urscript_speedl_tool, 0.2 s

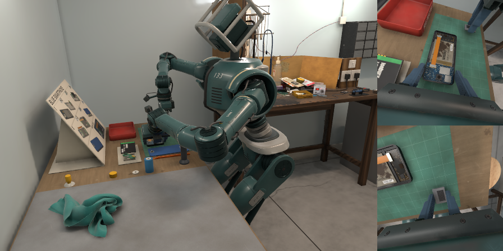R -128 459 1336, 1 100 0, -25 0 97, 28. L -162 462 1132, -18 70 69, 97 0 25, 73. Base. Camera 480, -1 33 94, 100 4 0

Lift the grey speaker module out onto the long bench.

speedl(in_tool([-0.001, 0.000, 0.024, 0.00, 0.00, 0.00]), a=5) # right
rq_move(255) # right
speedl(in_tool([0.000, 0.000, 0.000, 0.00, 0.00, 0.00]), a=5) # left
rq_move(108) # left
set_base([0.000, 0.000, 0.00])
